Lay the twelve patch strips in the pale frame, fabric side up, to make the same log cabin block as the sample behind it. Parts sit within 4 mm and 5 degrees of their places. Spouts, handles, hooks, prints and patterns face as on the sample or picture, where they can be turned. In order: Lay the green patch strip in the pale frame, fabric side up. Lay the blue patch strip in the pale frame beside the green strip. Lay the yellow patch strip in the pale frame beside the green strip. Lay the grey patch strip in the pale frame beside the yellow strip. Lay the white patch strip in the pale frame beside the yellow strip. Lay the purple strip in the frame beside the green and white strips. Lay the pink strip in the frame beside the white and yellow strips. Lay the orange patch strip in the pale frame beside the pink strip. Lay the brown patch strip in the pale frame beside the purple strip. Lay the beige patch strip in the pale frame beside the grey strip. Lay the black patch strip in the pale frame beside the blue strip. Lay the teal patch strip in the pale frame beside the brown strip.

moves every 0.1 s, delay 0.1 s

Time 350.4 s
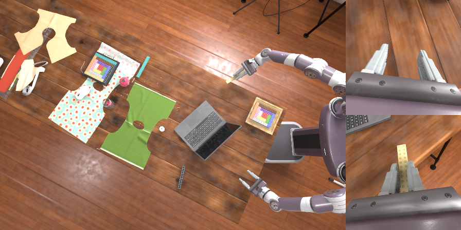C582 R610828359429559461452499588020e697758341 L612826198447562557574500568062e687741177

B511564458
B512566456
B512568454
B512570453
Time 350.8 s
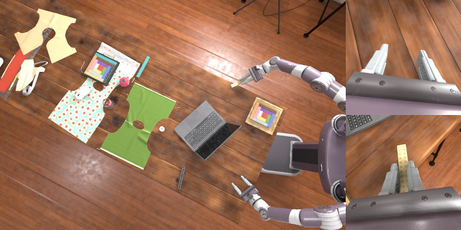C582 R618828352425559470462499592020e702758327 L602826191454562563581500559062e676741165

B513571453
B513573452
B513574451
B513574451
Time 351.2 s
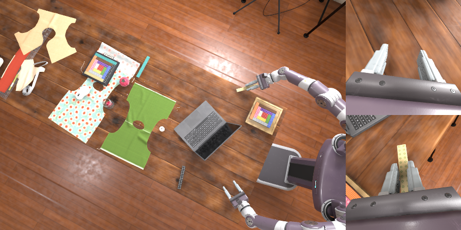C582 R627827342422559481476499597020e707758304 L588826185463562569588500547062e657741148

B514573451
B513573451
B513573451
B513573451
